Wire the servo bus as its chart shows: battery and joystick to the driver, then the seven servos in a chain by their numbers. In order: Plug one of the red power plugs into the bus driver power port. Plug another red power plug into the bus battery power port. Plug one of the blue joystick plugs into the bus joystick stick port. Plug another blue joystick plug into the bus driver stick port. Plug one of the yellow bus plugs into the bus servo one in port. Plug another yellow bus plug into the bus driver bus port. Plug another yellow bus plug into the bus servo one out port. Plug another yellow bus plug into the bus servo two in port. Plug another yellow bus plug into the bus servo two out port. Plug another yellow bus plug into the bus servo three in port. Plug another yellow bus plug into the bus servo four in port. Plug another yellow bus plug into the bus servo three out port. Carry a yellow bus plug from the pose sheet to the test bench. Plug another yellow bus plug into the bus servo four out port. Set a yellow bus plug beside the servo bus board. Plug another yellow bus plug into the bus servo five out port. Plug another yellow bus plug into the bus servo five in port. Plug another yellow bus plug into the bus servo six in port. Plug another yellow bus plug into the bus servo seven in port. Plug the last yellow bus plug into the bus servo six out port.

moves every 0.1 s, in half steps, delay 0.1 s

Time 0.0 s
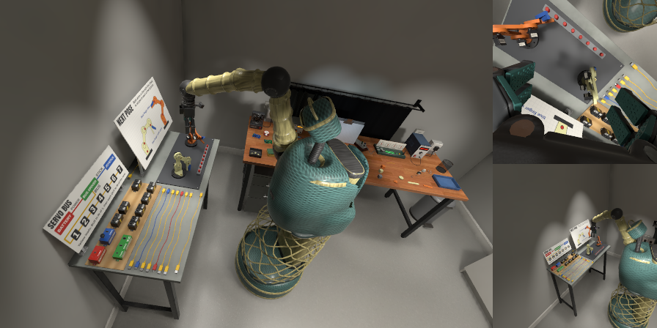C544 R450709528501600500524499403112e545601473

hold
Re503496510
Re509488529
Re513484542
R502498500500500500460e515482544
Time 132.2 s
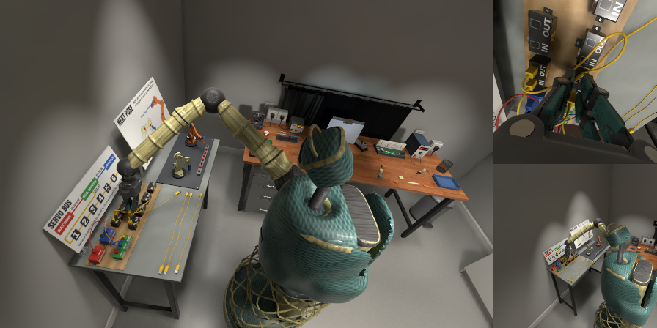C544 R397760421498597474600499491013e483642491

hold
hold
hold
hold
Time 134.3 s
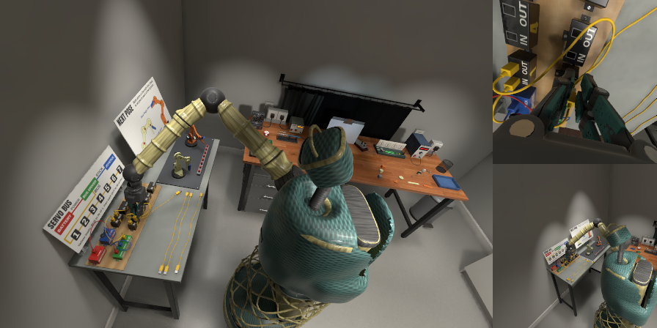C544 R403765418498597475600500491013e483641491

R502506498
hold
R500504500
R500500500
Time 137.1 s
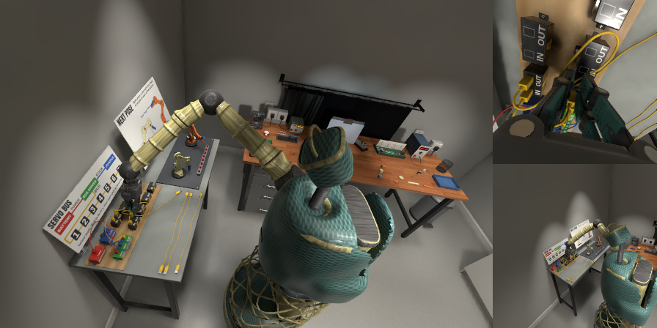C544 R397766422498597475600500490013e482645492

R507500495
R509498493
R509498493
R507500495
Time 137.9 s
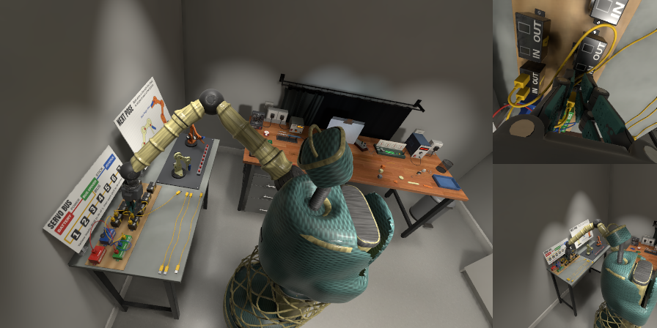C544 R398766421498597475600500490013e482644491

hold
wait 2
R502500498498500500500
hold
R502500498496500500500
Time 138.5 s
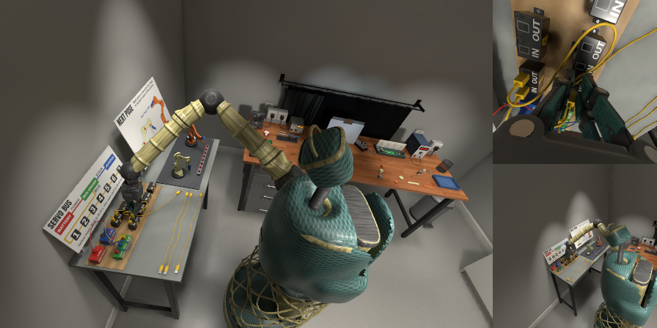C544 R399766421498597475600500490013e482644492

hold
R500500500498500502500
R500502500
R502504498
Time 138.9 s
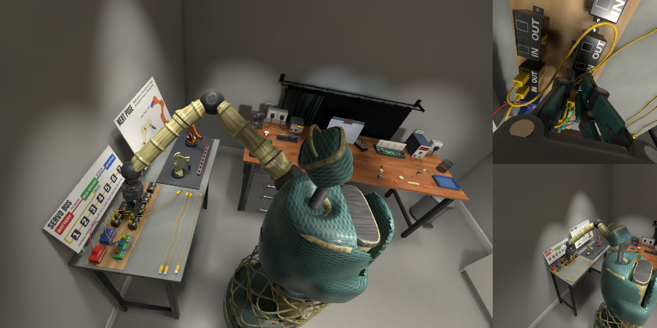C544 R399766421497596473600500490013e483645493

R500506498
R500506500
R500508500
R500512500
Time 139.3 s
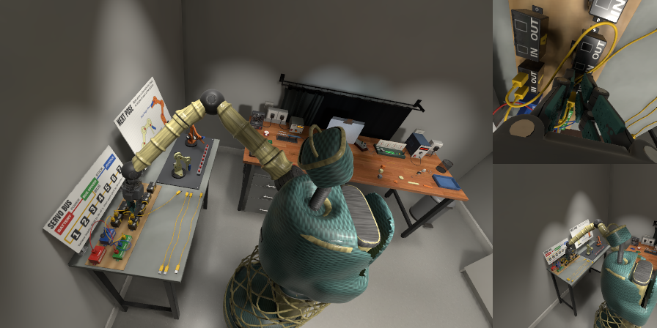C544 R399766421497596472600500490013e483645494

R500500500500500500500
hold
hold
R500500498
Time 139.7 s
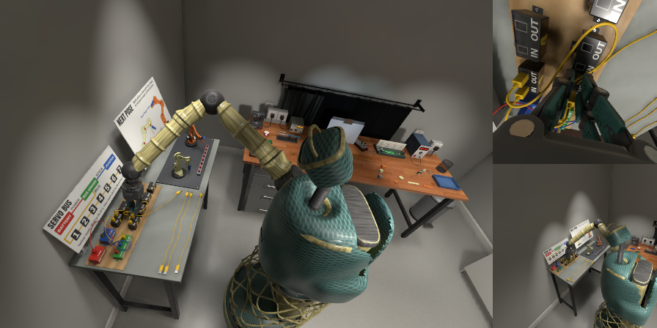C544 R399766421497596472600500491013e483645494

hold
hold
R500498498
R500496498
hold
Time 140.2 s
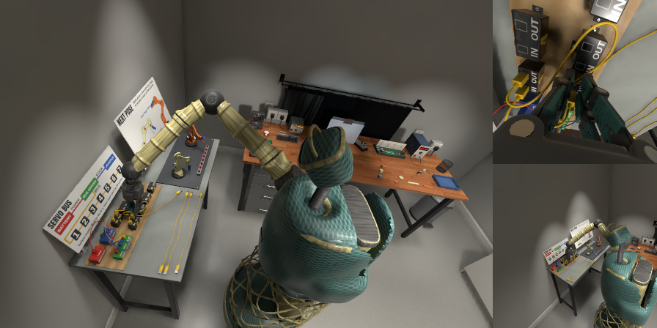C544 R399766421497596472600500490013e483645494

R500496500
hold
hold
hold
hold
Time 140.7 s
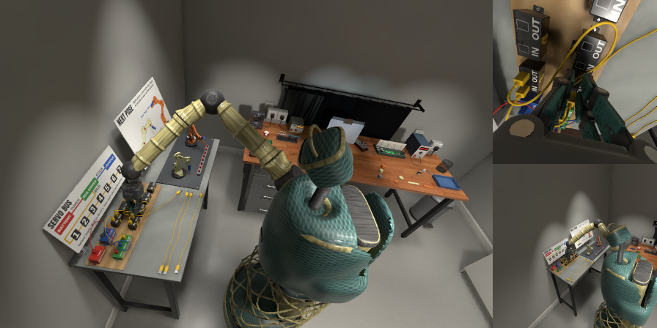C544 R399766421497596472600500490013e483645494

hold
R502500498502500498500
hold
R500498498
hold
R500502500
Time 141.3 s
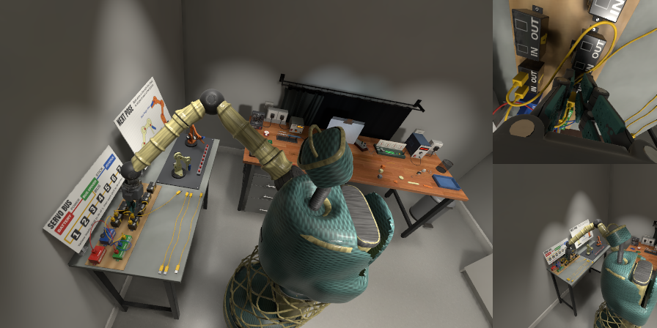C544 R399766421498596473600499490013e483644493

R500506498
R500506498
R500506498
R502508500
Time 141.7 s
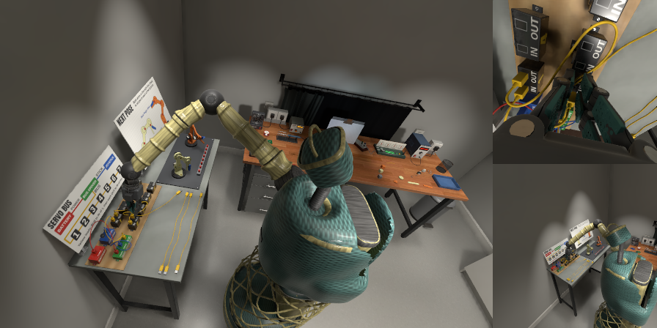C544 R399766421498596473600499491013e482645493

R502512500
R500500500500500500500
hold
hold
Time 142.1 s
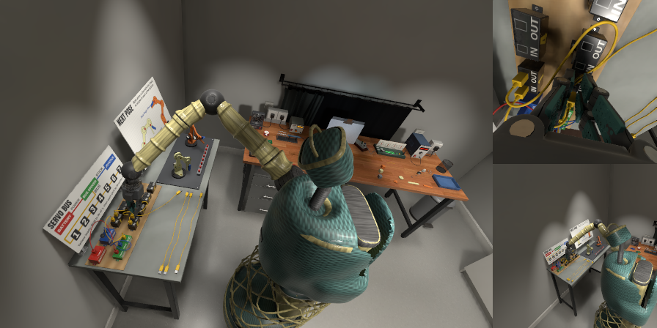C544 R399766421497596472600500490013e483645494

hold
hold
hold
R502496498
R500492498
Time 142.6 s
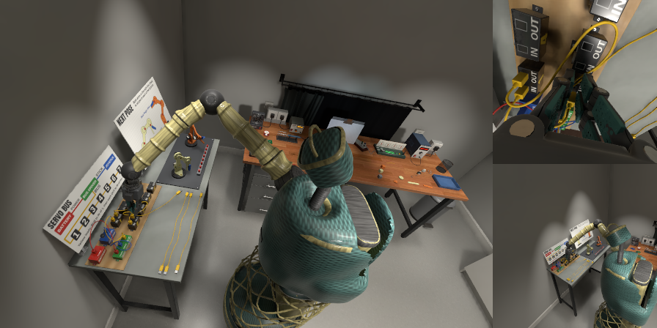C544 R399766421498596472600500490013e483645493

R498484500
R494480499
R492482499
R494488499
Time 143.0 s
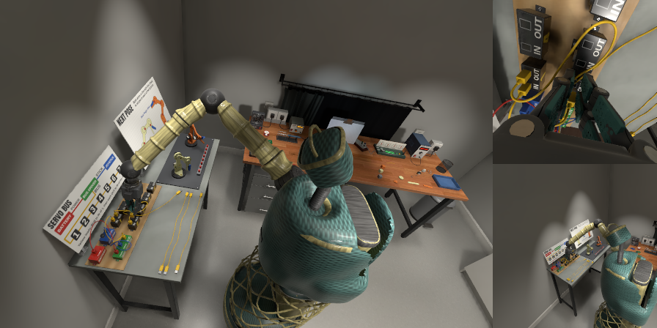C544 R398763421498596472600500490013e483644493

R496494500500498500500
hold
hold
hold
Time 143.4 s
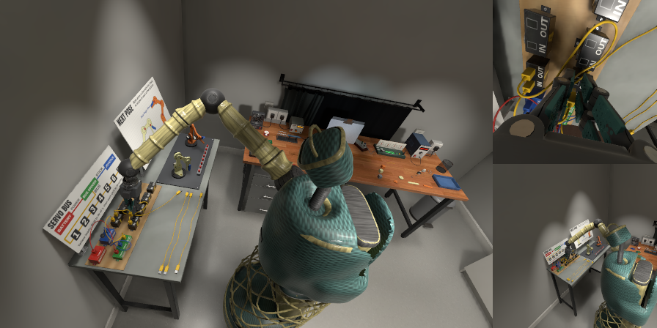C544 R397762421498596472600500491013e483644493

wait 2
R500500500
R496502500502500500500
R494504499
R492504499504502500500
R492504501
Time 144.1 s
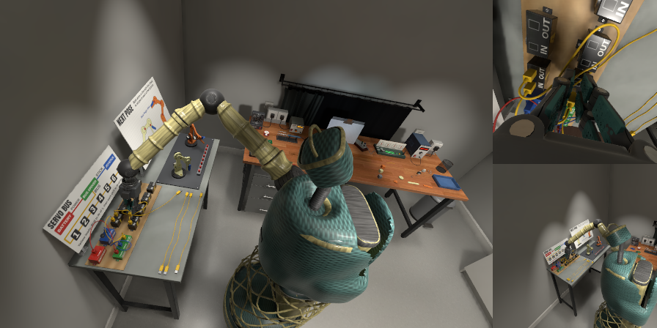C544 R396763421498596473600500491013e483644492

R492506501502500500500
R492508501502500500500
R494510501
R496508500502500500500
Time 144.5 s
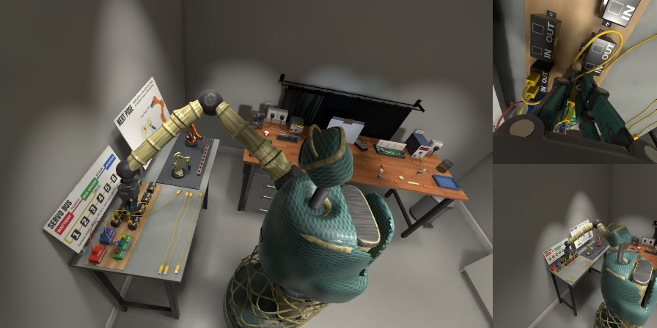C544 R395764421498597475600500491013e481644490

R500508498
R504504498
R508502499
R508500499
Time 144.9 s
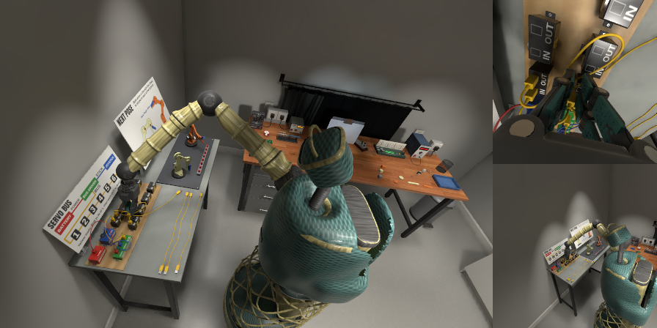C544 R395766421498597476600500491013e481645489

R510500497
R512498497
R512498497
R512498499
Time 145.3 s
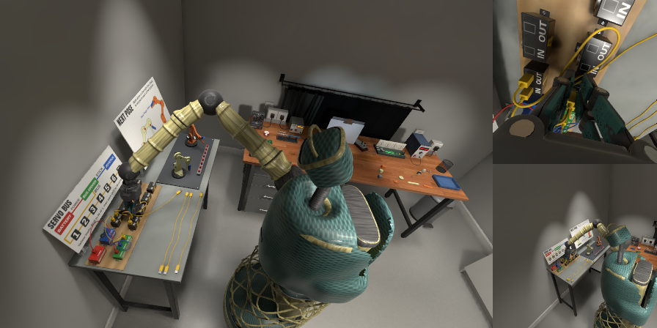C544 R397766421498597476600500491013e481644490

R510500499
R510500499
R512500497
R512498497
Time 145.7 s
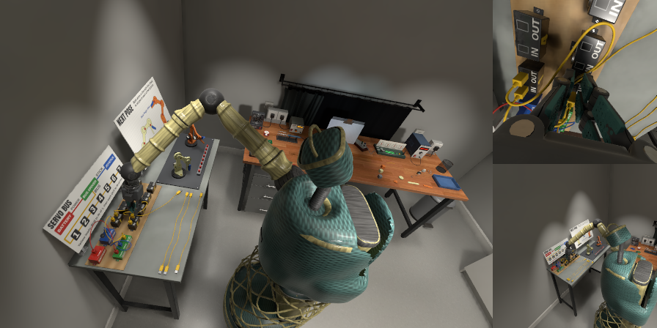C544 R399766421498597476600500491013e482642490

R510500499
R508500499
R502500498
R496500500
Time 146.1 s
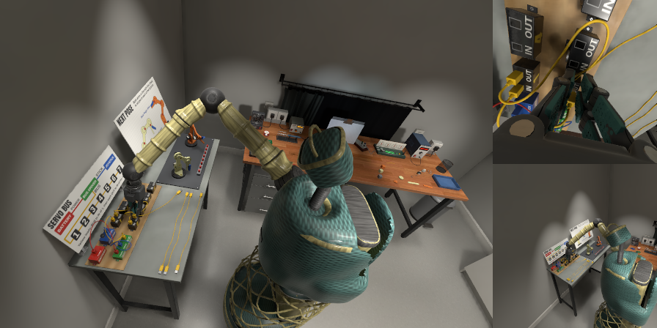C544 R401766420498597476600500491013e483641491

R492500499
R490500501
R490498501
R494498501
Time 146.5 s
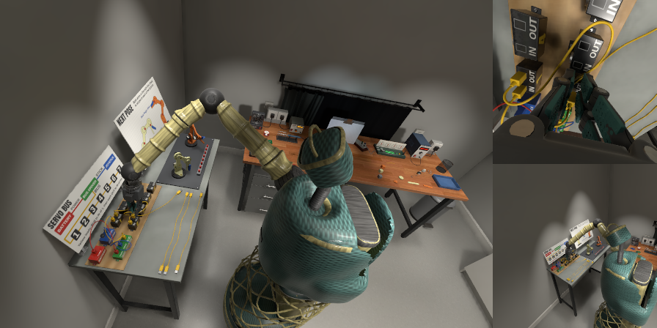C544 R400766421498597476600500491013e483642490

R496500500
hold
hold
hold
hold
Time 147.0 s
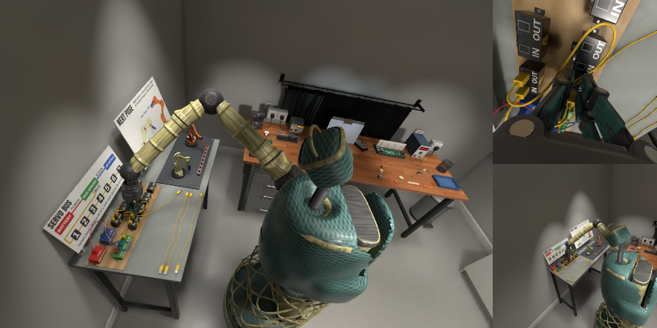C544 R399766421498597476600500491013e482643490

hold
hold
R502498498
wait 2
R500502500498500500500
R500504500
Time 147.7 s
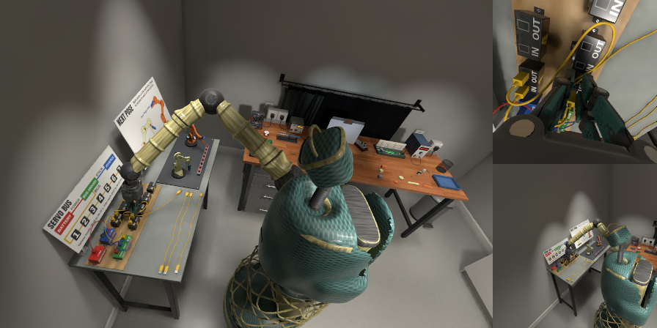C544 R399765421498597476600500491013e482642490

R500506500
R500504498
R500508498
R500510498
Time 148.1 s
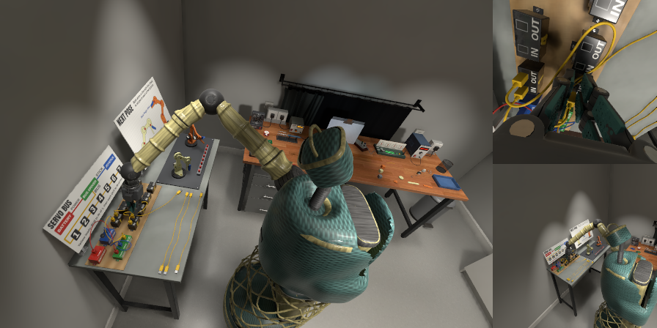C544 R399766421498597474600500491013e482643491

R500500500
hold
hold
hold
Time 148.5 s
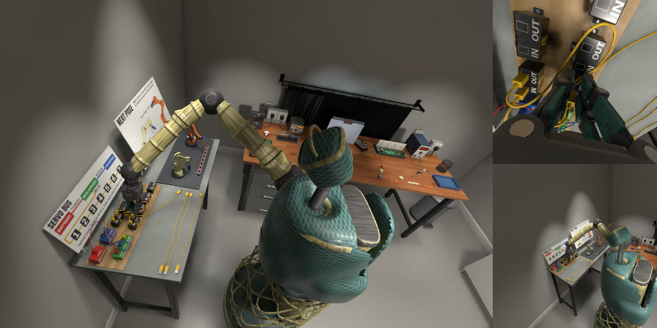C544 R399766421498597475600500491013e482643491

hold
R500500498
hold
R500498498
hold
hold
R500498500
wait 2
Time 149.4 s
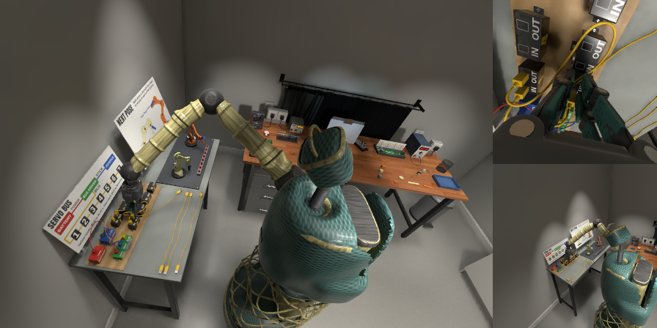C544 R399766421498597475600500491013e482643491

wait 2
R500498500
hold
R500500500
R502504500
R502506500
R500506498
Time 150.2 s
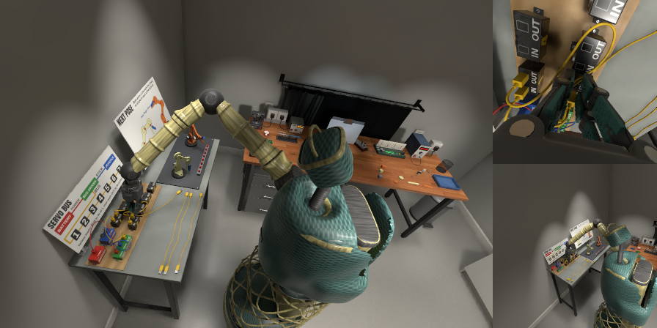C544 R399766421498597475600500491013e482643491

R500506498
R500508498
R502498500
hold
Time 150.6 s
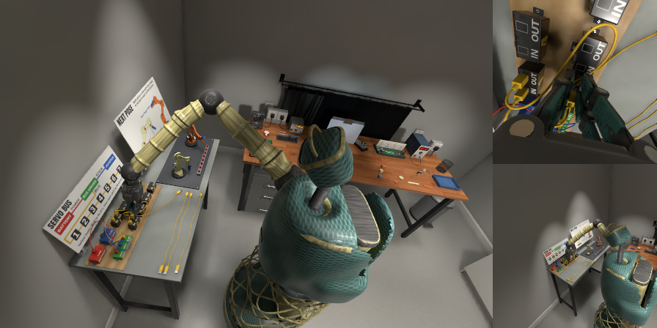C544 R399767421497597475600500491013e482643491

hold
R500498498
hold
hold
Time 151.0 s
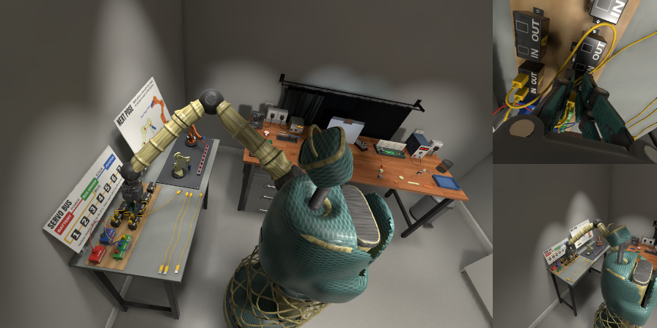C544 R399766421498597475600500491013e482643491

hold
R500496500
R500492500
R498484500
R496478498502500500500
R494482497
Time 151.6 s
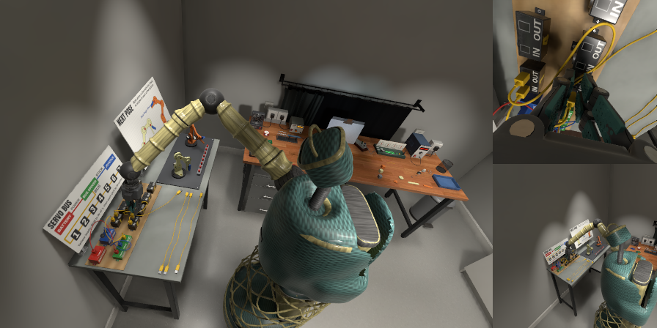C544 R399764421498597475600500491013e483642491

R494488497
hold
hold
hold
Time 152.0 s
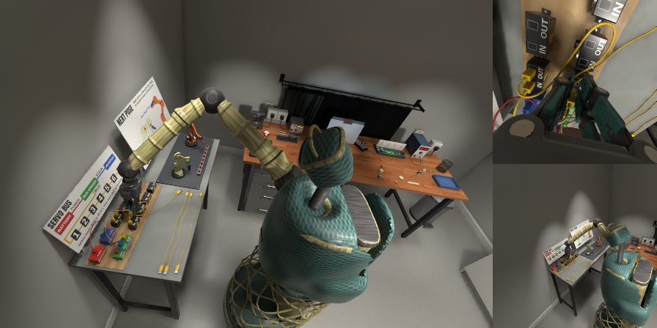C544 R397762421498597476600500491013e483641490

hold
hold
R496498500
R492498499
R488498499498500500500
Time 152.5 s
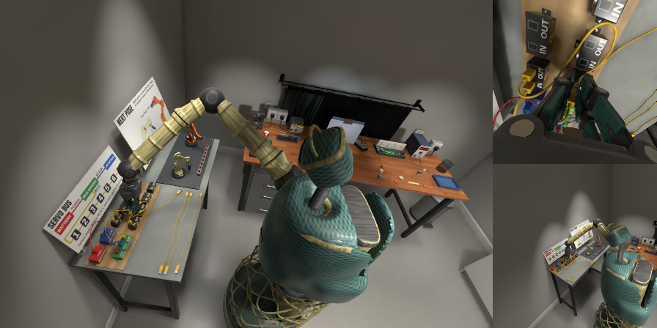C544 R397762421498597476600500491013e483641490

R484498498
R486504498
R490510499
R494514499
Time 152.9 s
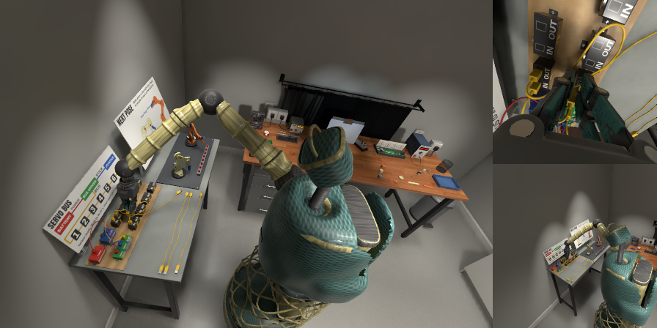C544 R394762421498597475600500491013e482643489

R498516500
R502514500
R504510500
R506504499
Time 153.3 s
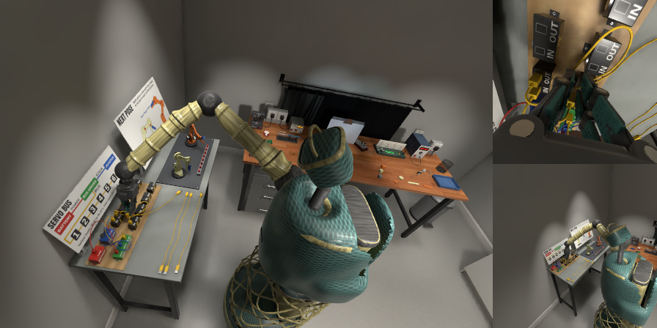C544 R393765421498597475600500491013e480645489

R510502499
R514500500
R516500500
R516498498
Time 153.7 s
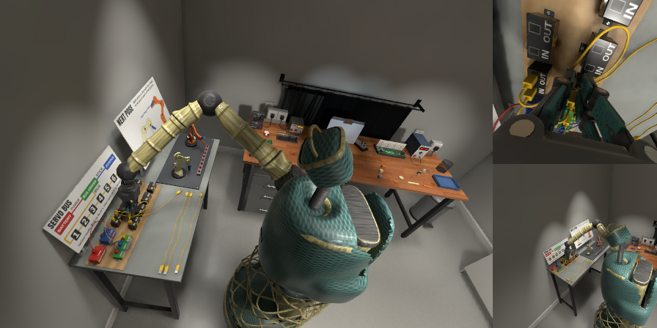C544 R395766421498597475600500491013e481644489

R514500498
R510500499
R506500501
hold
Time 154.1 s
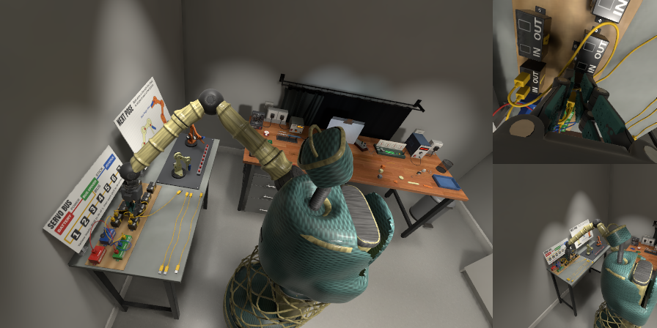C544 R398766421498597475600500491013e482643490

hold
hold
hold
R502500498
R502504498
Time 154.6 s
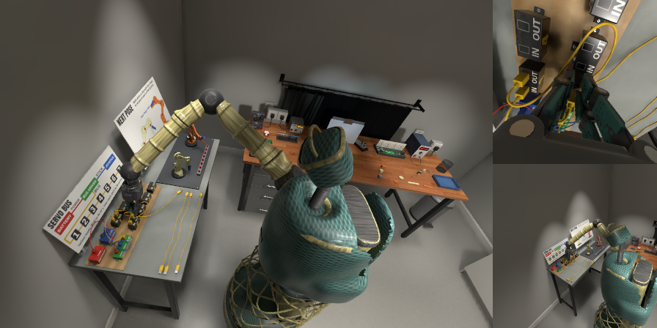C544 R399766421498597475600500491013e482643490

R500508498
R500510500
hold
R502506498
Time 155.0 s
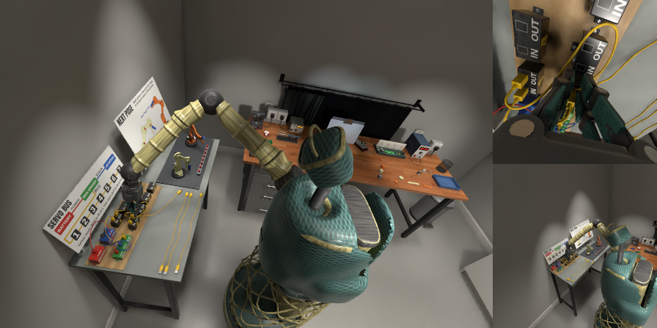C544 R399767421498597474600500491013e482643490

R502506498
R500508498
hold
hold
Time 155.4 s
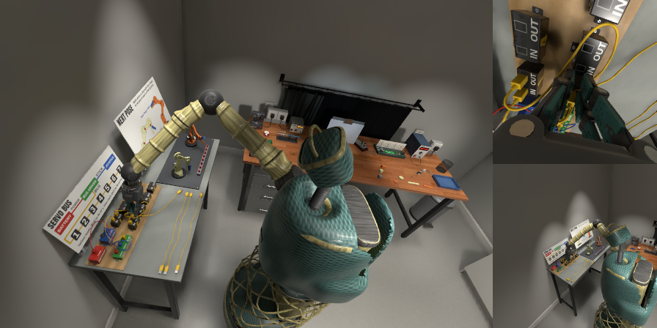C544 R399768421497597475600500491013e482643490

hold
R502506498
R502510498
R502516498
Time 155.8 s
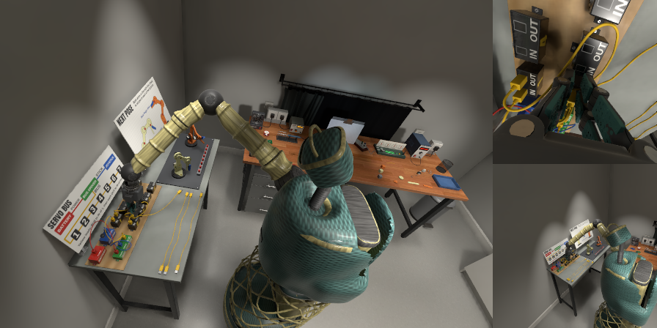C544 R399768421497597474600500491013e482644490

R500518498
R500522498
R500526498
R500526498
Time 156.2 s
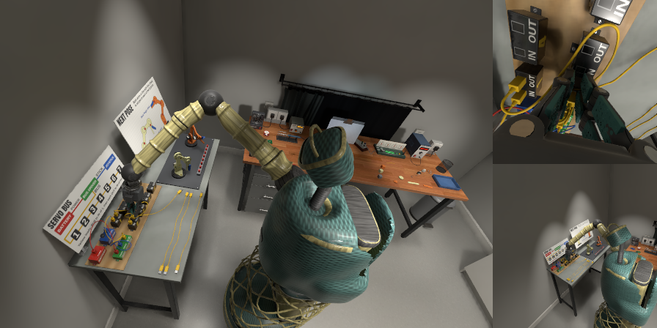C544 R399769421497597474600500491013e481645490

R502528498
R502532498
R498502500500500498500
hold
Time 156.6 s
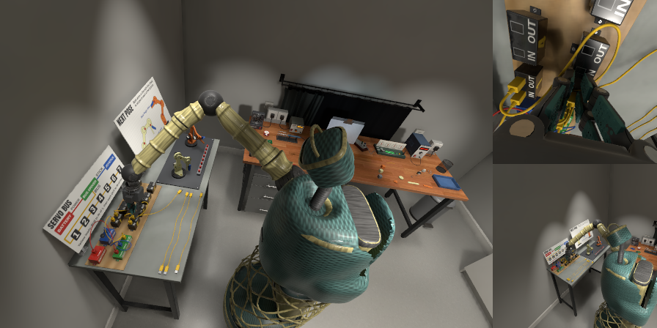C544 R399769421497597474600500490013e481645490

R500502498
hold
hold
hold
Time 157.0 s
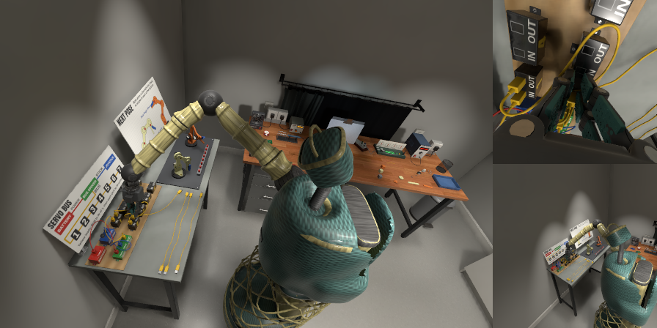C544 R399769421497597474600500490013e481645490

R502504498
hold
hold
R502508498
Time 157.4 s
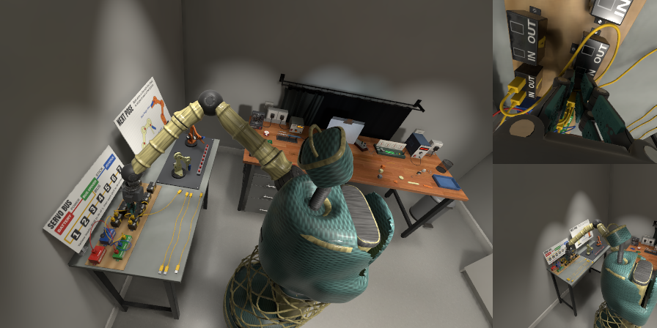C544 R399769421497596474600500490013e481644490

R502510498
R502514498
R500518498502498498500
R500522498
R502526498
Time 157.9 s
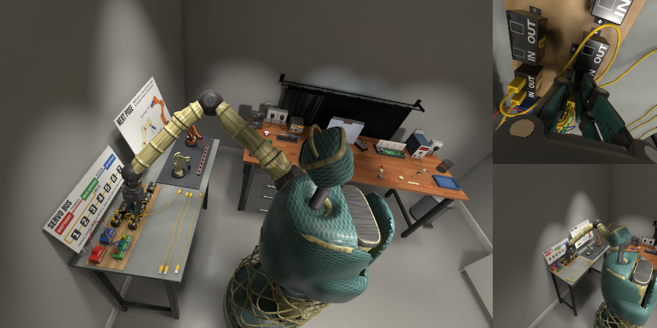C544 R399769421497596474600500491013e481645490

R502528498
R498502500500500500500
R500502498500500498500
hold
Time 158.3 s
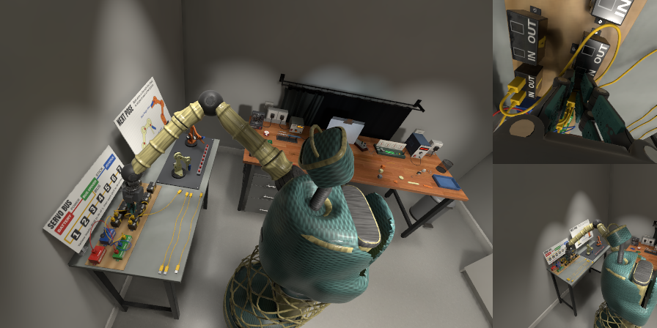C544 R399769421497596474600500491013e481645490

hold
hold
hold
R500500500
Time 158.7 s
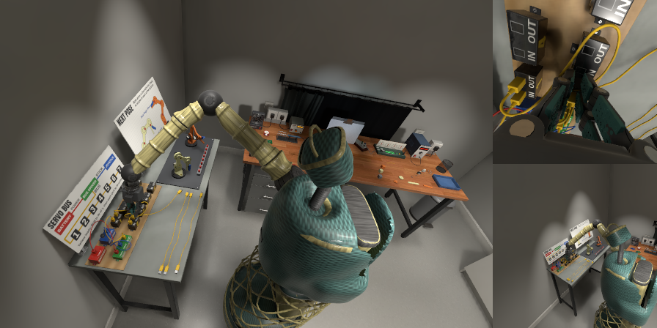C544 R399769421498597474600500491013e481645490

hold
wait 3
R500500498500500500510
R500500500500500500508
hold
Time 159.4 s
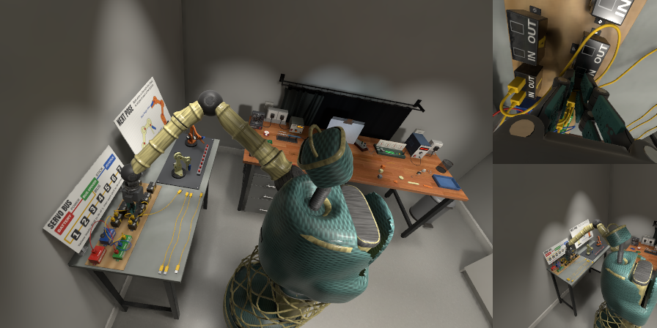C544 R399769421498596474600500491017e481645490

hold
R500488500502500500500
R502466500
R505430507504500500500
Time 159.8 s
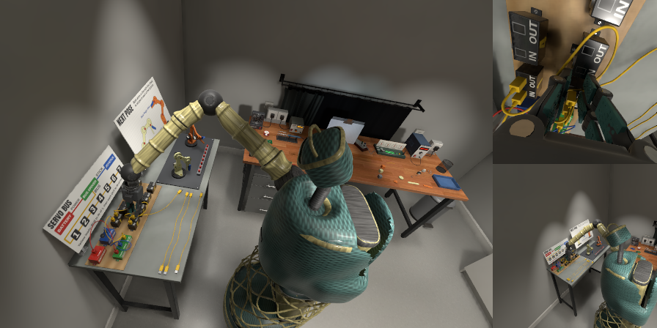C544 R398768421498597474600500491021e481644490

R510392515508502499500
R523392527523504496500
R540422537545510493500e535396419
R551460546562514489500e521408388
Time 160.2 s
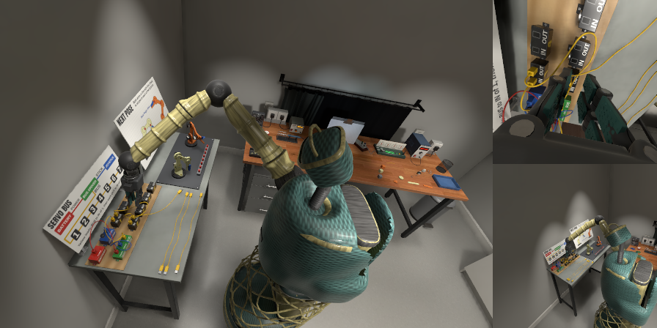C544 R402748426498599486599500488021e489630488

R559484551570514486500e505424362
R564494557574516484500e496442339
R566496560576516482500e487464326
R568502558579516479500e475494326
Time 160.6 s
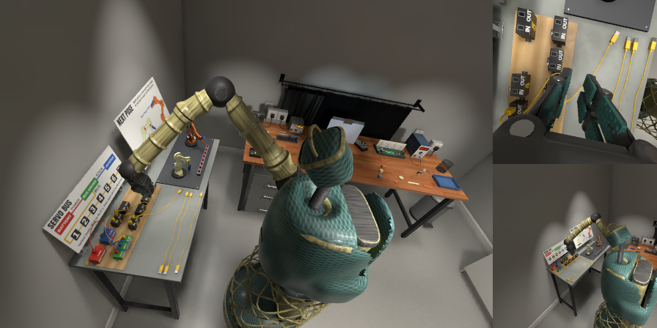C544 R415744438509593535597500477021e492614461

R566510556579518477500e460526333
R566530556577518474506
R568554554574518470500
R561570549566516471500
